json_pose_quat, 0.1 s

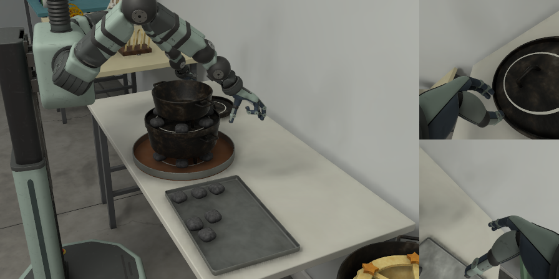R 575 -297 1022, 0 -1 -100, 100 0 0, 81, tips 12 -10 103, 20 89 105, 5 89 105, -9 34 56. L 587 443 818, 0 0 -100, -67 -75 0, 36, tips 12 -15 104, 20 -64 105, 5 -64 106, -8 -34 56. Base. Camera 64 -1605 1675, 25 85 -46, 96 -29 0
{"right": {"position": [0.575, -0.297, 1.022], "rotation": [0.001, 0.706, 0.708, -0.004], "gripper": 0.081, "thumb": [0.012, -0.010, 0.103], "index": [0.020, 0.089, 0.105], "middle": [0.005, 0.089, 0.105], "ring": [-0.009, 0.034, 0.056]}, "left": {"position": [0.587, 0.443, 0.818], "rotation": [0.001, -0.934, 0.356, 0.002], "gripper": 0.036, "thumb": [0.012, -0.015, 0.104], "index": [0.020, -0.064, 0.105], "middle": [0.005, -0.064, 0.106], "ring": [-0.008, -0.034, 0.056]}, "base": [0.000, 0.000, 0.000]}

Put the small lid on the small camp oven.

{"right": {"position": [0.572, -0.297, 1.023], "rotation": [0.003, 0.706, 0.708, -0.002], "gripper": 0.080, "index": [0.020, 0.090, 0.104], "ring": [-0.009, 0.034, 0.055]}, "left": {"position": [0.584, 0.444, 0.820], "rotation": [0.002, -0.935, 0.356, 0.001], "index": [0.019, -0.064, 0.105], "ring": [-0.008, -0.034, 0.055]}, "base": [0.031, 0.001, -0.062]}
